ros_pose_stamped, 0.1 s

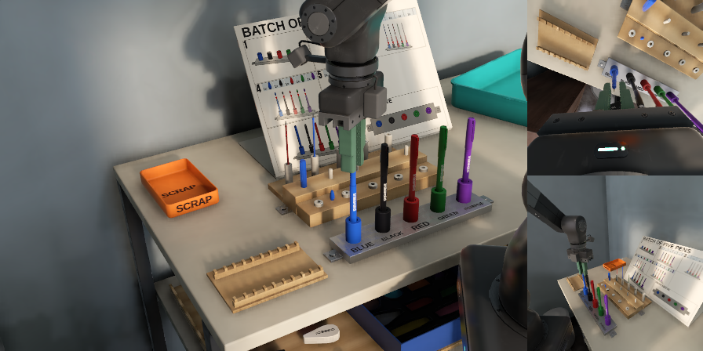R 327 -154 150, 0 0 -100, -36 -93 0, 15. Camera 257 629 550, 22 -85 -47, -97 -21 -7
pose: {position: {x: 0.3270, y: -0.1543, z: 0.1502}, orientation: {x: -0.983, y: 0.182, z: 0.000, w: 0.000}}
gripper: {position: 0.0153}

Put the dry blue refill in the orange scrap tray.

pose: {position: {x: 0.3271, y: -0.1546, z: 0.1489}, orientation: {x: -0.983, y: 0.182, z: 0.000, w: 0.000}}
